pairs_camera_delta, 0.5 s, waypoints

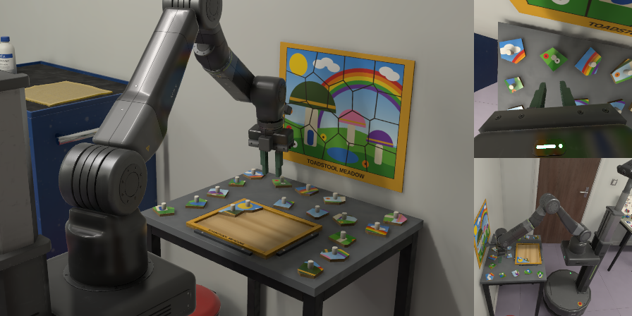R 93 34 1754, 5 90 43, 89 15 -42, 27. Base. Camera 1454, 1 -95 -32

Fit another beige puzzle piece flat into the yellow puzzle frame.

position x=+31 y=-2 z=+51 rotation rx=-0.2 ry=+7.7 rz=+2.1 | base forward=+0 left=+0 turn_left=+0.0
